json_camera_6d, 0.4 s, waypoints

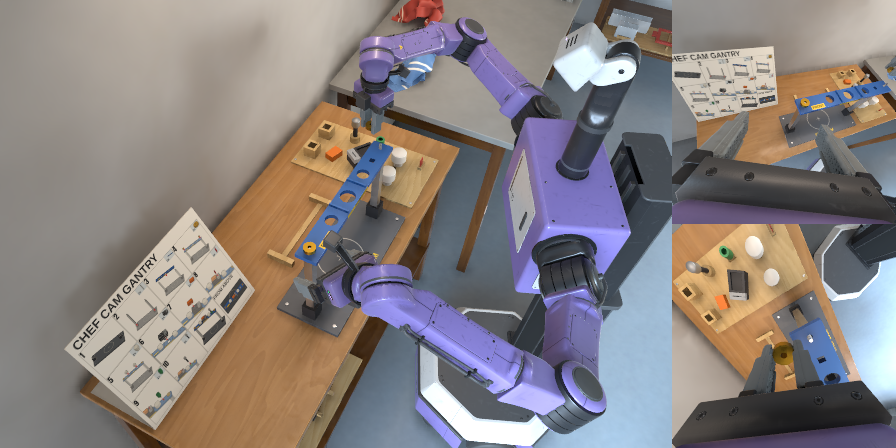R 90 -257 1475, -1 63 78, 68 57 -45, 27. L -21 86 1040, -47 -7 88, 80 -46 38, 94. Camera 1269, 1 -63 -78
{"right": {"position": [0.090, -0.257, 1.475], "rotation": [0.728, -0.526, 0.439, 0.685, 0.572, -0.451], "gripper": 0.027}, "left": {"position": [-0.021, 0.086, 1.040], "rotation": [-0.378, -0.884, -0.273, 0.800, -0.461, 0.384], "gripper": 0.094}}

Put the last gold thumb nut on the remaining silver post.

{"right": {"position": [0.114, -0.242, 1.438], "rotation": [0.676, -0.570, 0.467, 0.737, 0.527, -0.423], "gripper": 0.000}, "left": {"position": [-0.022, 0.085, 1.040], "rotation": [-0.380, -0.885, -0.271, 0.802, -0.461, 0.381], "gripper": 0.094}}
